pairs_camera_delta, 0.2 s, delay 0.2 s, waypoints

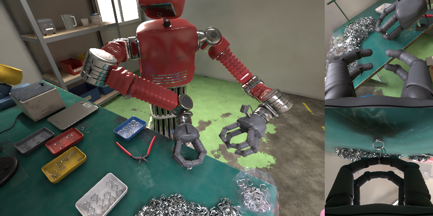R 96 198 536, 9 89 -46, 99 -4 12, 0, tips 18 -5 131, 18 8 131, -18 5 130, -18 -5 130. L 231 139 561, -73 68 -5, -29 -25 92, 27, tips 19 21 131, 18 -21 131, -18 -21 131, -18 21 131. Camera 1207, -6 -81 -58

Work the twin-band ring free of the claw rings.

R: position x=-2 y=-6 z=-2 thumb thumb_x=+0 thumb_y=+17 thumb_z=-13 index index_x=+0 index_y=-27 index_z=-24 middle middle_x=+0 middle_y=-28 middle_z=-24 ring ring_x=+0 ring_y=+28 ring_z=-24 | L: position x=-17 y=+6 z=+1 rotation rx=+2.6 ry=-1.8 rz=+4.0 grip=-6 thumb thumb_x=+0 thumb_y=-3 thumb_z=+0 index index_x=+0 index_y=+2 index_z=+0 middle middle_x=+0 middle_y=+2 middle_z=+0 ring ring_x=+0 ring_y=-2 ring_z=+0
